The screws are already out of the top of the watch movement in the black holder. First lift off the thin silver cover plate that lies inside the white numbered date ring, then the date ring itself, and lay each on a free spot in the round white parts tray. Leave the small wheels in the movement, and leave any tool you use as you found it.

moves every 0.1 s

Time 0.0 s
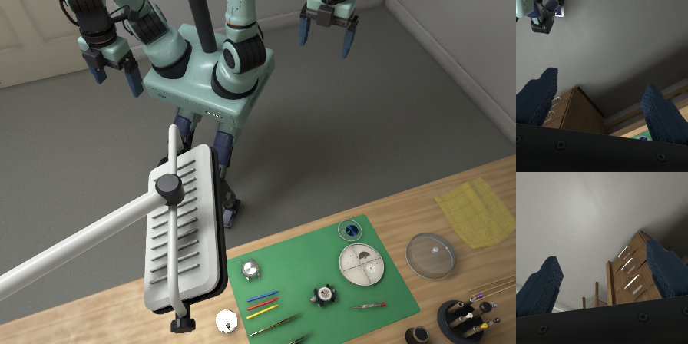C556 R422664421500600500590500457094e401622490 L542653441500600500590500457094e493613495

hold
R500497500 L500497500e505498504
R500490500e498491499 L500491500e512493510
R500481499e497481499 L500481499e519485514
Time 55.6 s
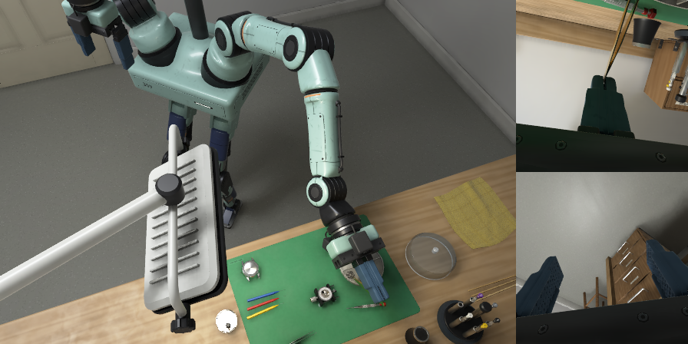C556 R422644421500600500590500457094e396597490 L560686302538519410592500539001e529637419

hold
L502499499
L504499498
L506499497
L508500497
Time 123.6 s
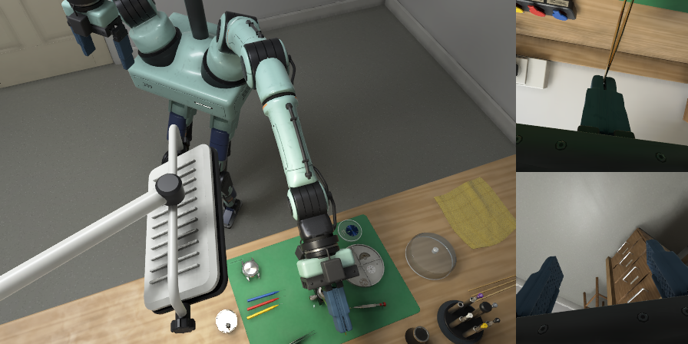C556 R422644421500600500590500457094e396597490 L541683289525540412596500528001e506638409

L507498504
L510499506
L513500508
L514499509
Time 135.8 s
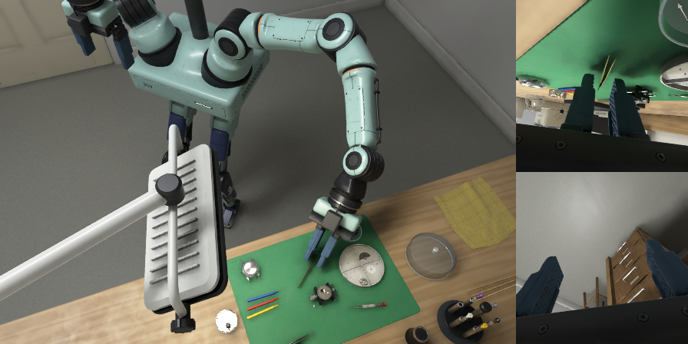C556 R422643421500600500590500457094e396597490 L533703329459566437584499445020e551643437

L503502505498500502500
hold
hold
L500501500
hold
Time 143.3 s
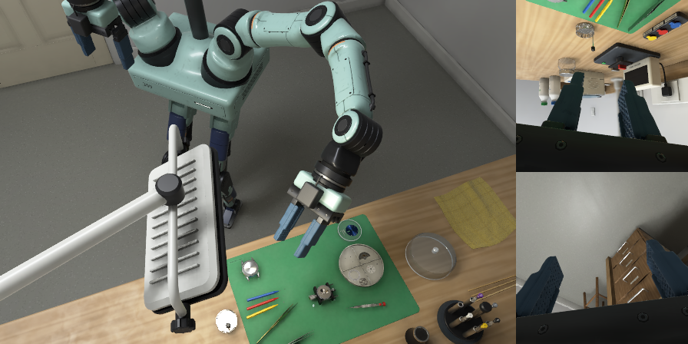C556 R422644421500600500590500457094e396597490 L517667321452563439567482428040e540633431

hold
hold
hold
hold
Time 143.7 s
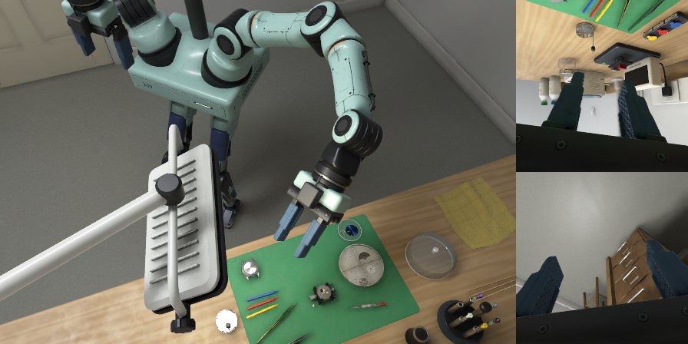C556 R422644421500600500590500457094e396597490 L516667321452563439567482428040e540633431

done
